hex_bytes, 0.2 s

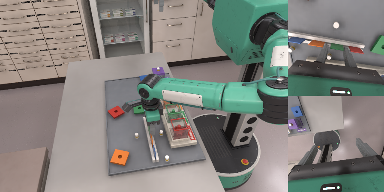R 65 399 1198, 0 100 0, -19 0 98, 110. L 6 669 575, 0 100 0, -16 0 99, 43. Base. Camera 716, -2 66 75, 100 3 0

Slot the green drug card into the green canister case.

8008008008008008000007FC801804800800800BB0800800800
